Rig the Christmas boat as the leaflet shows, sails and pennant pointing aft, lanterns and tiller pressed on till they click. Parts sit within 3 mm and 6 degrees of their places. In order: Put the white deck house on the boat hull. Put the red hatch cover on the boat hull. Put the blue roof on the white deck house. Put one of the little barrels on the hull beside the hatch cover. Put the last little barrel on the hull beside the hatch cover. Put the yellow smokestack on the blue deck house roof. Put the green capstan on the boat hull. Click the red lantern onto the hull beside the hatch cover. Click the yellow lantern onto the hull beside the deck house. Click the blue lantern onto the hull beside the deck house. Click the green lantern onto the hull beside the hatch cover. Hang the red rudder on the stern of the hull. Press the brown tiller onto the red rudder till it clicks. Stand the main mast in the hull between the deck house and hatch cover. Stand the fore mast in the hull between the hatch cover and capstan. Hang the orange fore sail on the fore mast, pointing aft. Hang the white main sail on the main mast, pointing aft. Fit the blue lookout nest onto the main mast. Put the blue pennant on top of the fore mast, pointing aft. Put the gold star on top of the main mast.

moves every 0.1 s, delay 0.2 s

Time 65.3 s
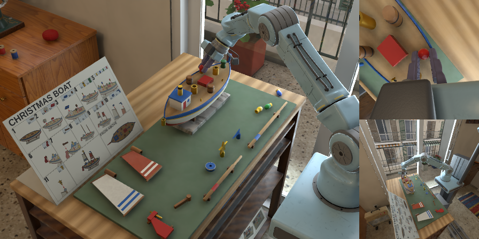C541 R523732590444579474459501591017e575654535

R500509500
hold
R500509499
R500508499
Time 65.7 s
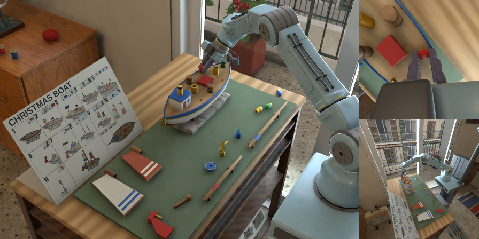C541 R523732590443578475459500591017e575655535

R500505499
R500504499
hold
hold
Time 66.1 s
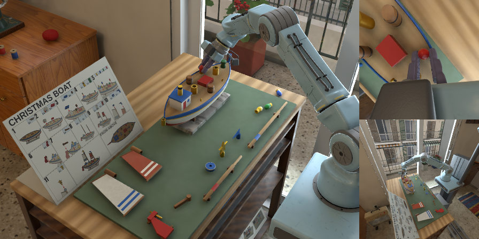C541 R523732590443578475459500591017e575655535

R500502500
R499500500500500500510
R499500500500500500508
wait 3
R500499499
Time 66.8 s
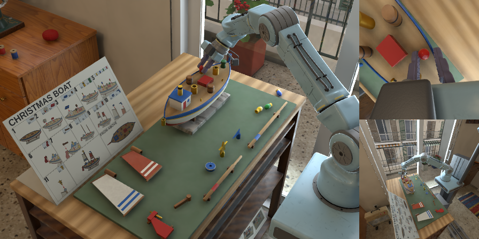C541 R523733590443578474459500591025e575655535

R500497499
R500487499
R501476499
R505476498501499499500
R510482495501497498500
